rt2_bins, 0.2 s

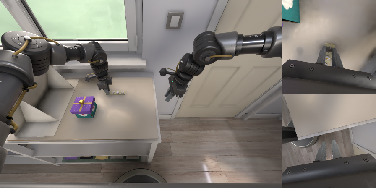R 500 -135 131, 0 28 -96, 100 -1 0, 18. L 627 218 30, 0 0 -100, 100 2 0, 18. Base. Head 0 50. Camera 127 0 602, 64 0 -77, 0 -100 0

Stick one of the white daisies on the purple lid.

0 128 128 128 128 128 128 214 127 128 130 128 128 128 221 128 128 128 128 128
